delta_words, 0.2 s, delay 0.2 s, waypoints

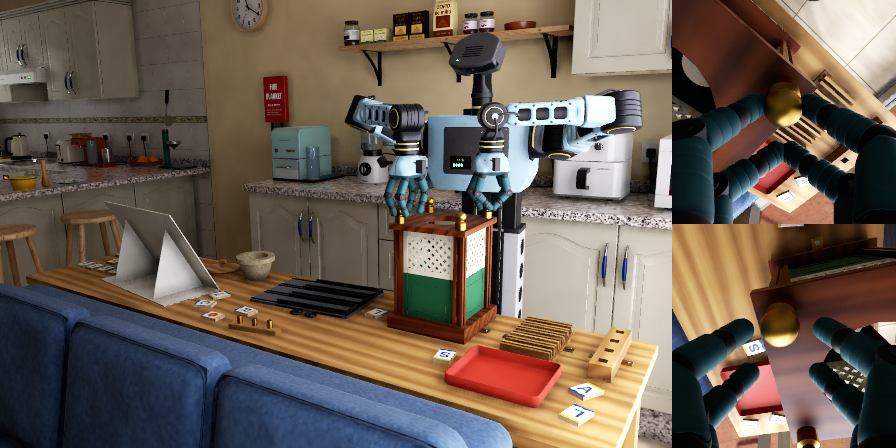R 167 255 1394, 0 100 0, 72 0 69, 39, tips 18 -28 131, 19 28 131, -19 27 131, -19 -27 131. L 377 256 1425, 0 100 0, 100 0 7, 19, tips 18 17 131, 19 -18 131, -19 -5 127, -19 5 127. Base. Camera 556, -1 20 98, 100 2 0

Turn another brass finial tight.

R up 1 away 1 close 1t500500500i500500500m500500500r500500500 L left 7 up 1 away 1 cw 22 close 15t500472486i500541474m500526482r500474482 B500500500
